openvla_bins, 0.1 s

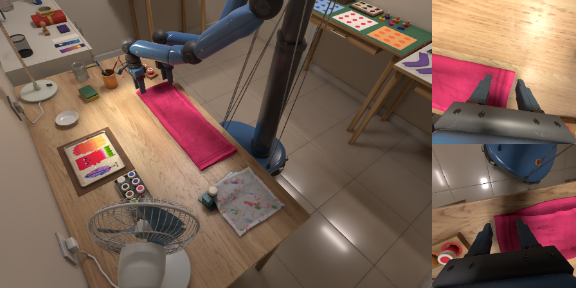R -262 -352 1410, 3 72 69, 60 54 -59, 52. L -391 -287 1345, 2 72 69, -60 -54 59, 53. Base. Camera 1656, 5 -64 -76

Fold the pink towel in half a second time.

127 132 131 129 127 129 140 128 131 131 130 128 128 143 128 128 128
